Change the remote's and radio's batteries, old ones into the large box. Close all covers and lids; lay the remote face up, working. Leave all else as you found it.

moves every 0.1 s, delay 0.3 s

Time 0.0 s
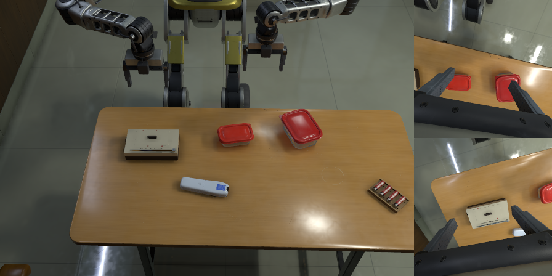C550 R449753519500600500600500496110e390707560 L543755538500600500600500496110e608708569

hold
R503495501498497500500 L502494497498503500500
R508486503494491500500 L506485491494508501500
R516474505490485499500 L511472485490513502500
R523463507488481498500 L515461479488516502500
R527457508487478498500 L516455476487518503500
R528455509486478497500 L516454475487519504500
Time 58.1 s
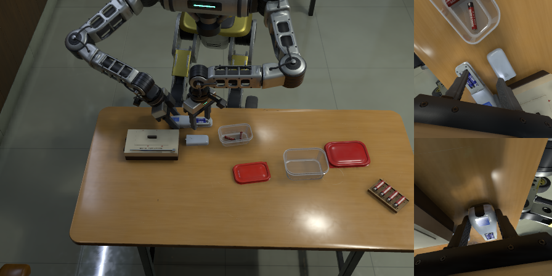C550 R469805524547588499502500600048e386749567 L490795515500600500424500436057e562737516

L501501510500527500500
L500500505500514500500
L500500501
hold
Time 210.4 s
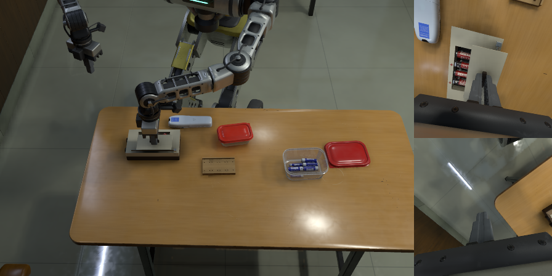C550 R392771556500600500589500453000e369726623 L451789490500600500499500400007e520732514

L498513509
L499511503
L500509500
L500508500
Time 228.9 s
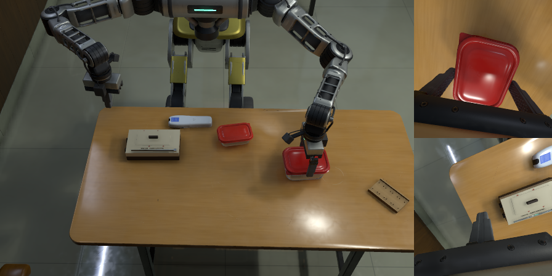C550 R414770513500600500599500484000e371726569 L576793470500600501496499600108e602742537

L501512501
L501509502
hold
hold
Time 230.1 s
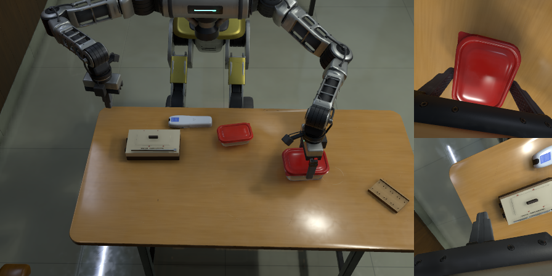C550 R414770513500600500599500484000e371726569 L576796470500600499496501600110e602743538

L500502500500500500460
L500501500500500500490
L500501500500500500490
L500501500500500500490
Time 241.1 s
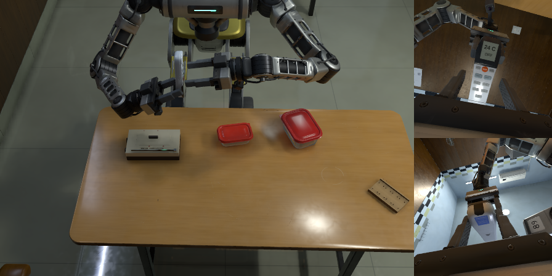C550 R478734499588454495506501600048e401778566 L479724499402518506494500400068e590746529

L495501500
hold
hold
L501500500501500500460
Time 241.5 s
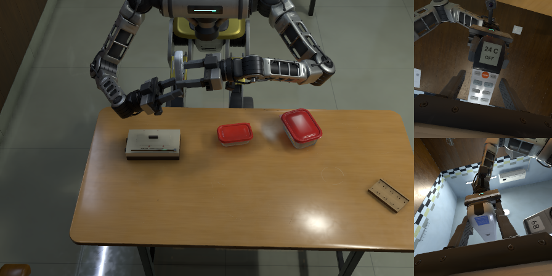C550 R478734499588454495506501600048e401778566 L474725499402518506494500400068e586746527

L501500500501500500460
L500500500500500500460
L500500500500500500490
L500500500500500500490
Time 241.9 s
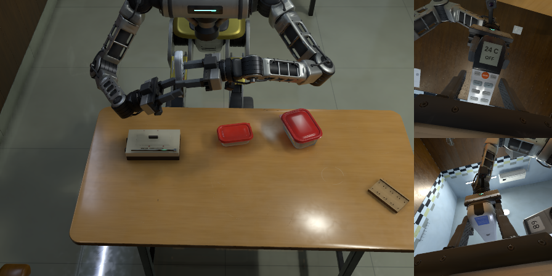C550 R478734499588454496505501600048e401778566 L475725499402517506494500400047e586746527

L500500500500500500490
hold
hold
hold
hold
R500500500500500500520
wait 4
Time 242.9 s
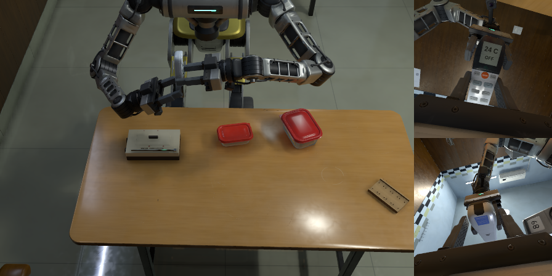C550 R478734499588454496505501600068e401778566 L475725499402518506494500400046e586746527

Re504503501
R495502500 L500502501500500499500
R487507501e505507507 L500505501499500496500
R479511501501502502500e502508514 L500518505499500488500
R474515502501506507500e495505522 L501538511499499476500
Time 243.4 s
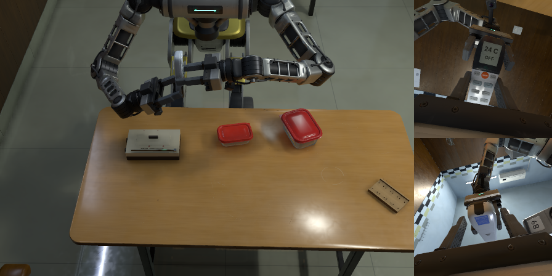C550 R477734499588453496505501600068e401778566 L475725499402518506494500400046e586746527

R469516503503514515500e477495533 L503552515498499469500
R465515504507524525500 L504558516498499467500
R462513506510530530500e443457556 L505557516499499469500
R459511509513530529500e452450555 L505553515499499473500
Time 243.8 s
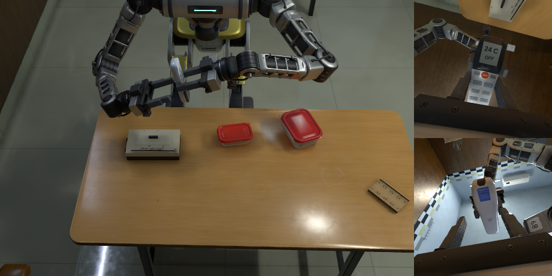C550 R468740500591461489512500599068e401781572 L475737503409542504495500400046e588740525

R456510510515528527500e464449550 L505551515499499475500
R456509512517526524500e478457542 L504549515499499475500
R455509513519526521500e490472532 L505548515499500475500
R450511514523528519500e495481523 L505550516499500473500
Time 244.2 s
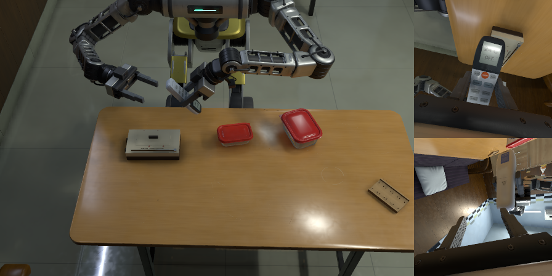C550 R450745503584506447554499584068e380765594 L477762509436577502497500400046e583733521

R444513516527530518500e493481513 L506553518499499470500
R440515519530532516500 L508551518499499467500
R441518522533534513500 L509547518499499465500
R446521523535535508500 L506535514499499473500
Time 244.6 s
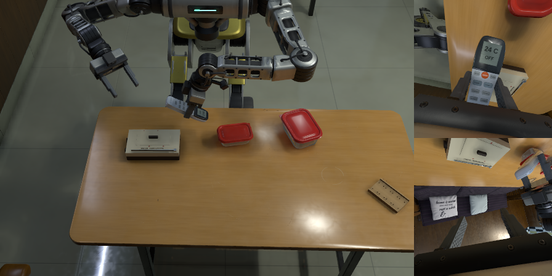C550 R430749509550548428583499556068e374751609 L479784516471596501498501400046e569731516

R452523523537535504500 L503523509499500485500
R462527522538534500500 L502514504500500494500
R471530520537533496500 L500508502
R482526516530528494500 L500504500
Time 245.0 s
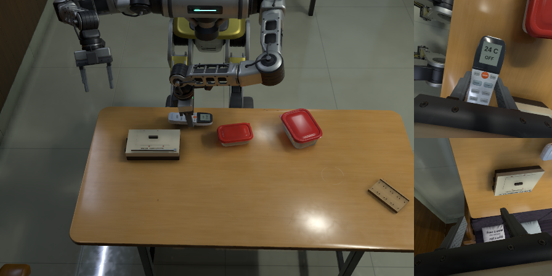C550 R404758519503588453600498503068e368735603 L482803523516599500499500400046e543734515

R491520511522521494500 L500501500500500500514
R497512506512512496500
hold
R500500500501501500500
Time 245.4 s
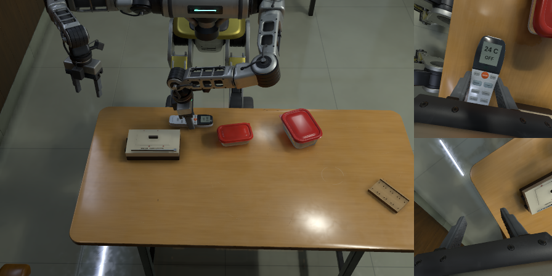C550 R396768525498600493594499465068e366723595 L482805524518598500499500400049e542735515

hold
hold
hold
hold
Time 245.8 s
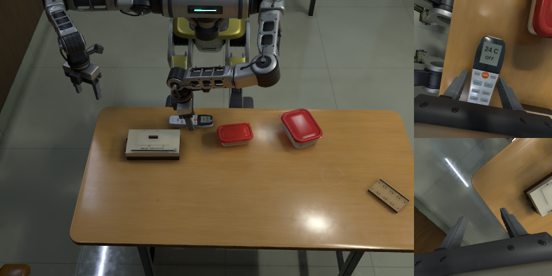C550 R395770526500600500591500458068e366720592 L482805524518598500499500400060e542735515

L500493500e500494499
L502485499e503489498
L511476496e513484496
L521470493
L531468489
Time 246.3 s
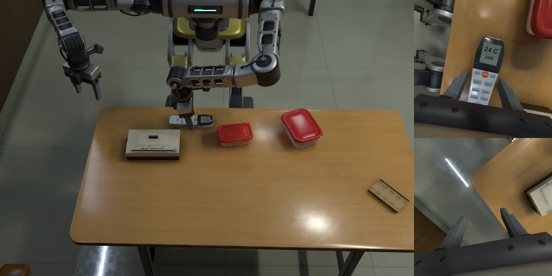C550 R395770526500600500591500458068e366720592 L482803524518598500499500400060e542734515

L538469487
L541470486
L539471487
L532477489
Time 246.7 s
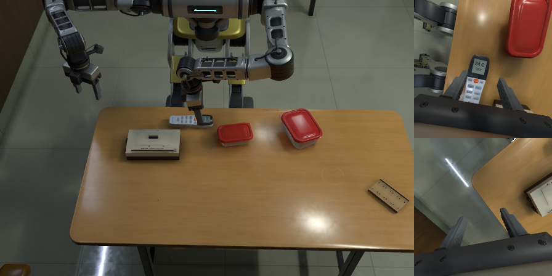C550 R395770526500600500591500458068e366720592 L493790520518598499499500400060e552727513

L522484492
L511492496
hold
hold
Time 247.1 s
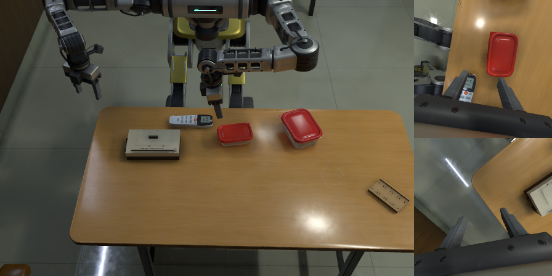C550 R395770526500600500591500458068e366720592 L509778515517598500499500400060e571719516

L500500500500500500500
hold
hold
hold
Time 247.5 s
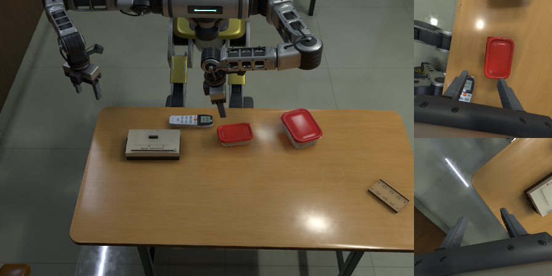C550 R395770526500600500591500458068e366720592 L510778514518598500499500400060e572719516

hold
hold
hold
hold
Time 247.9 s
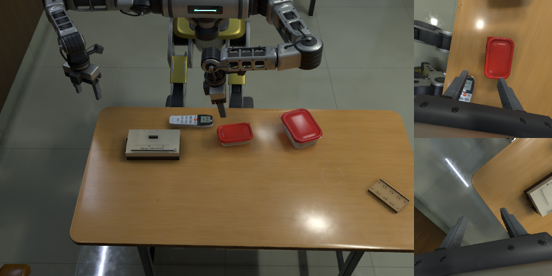C550 R395770526500600500591500458068e366720592 L510778514518598500499500400060e572719516

done
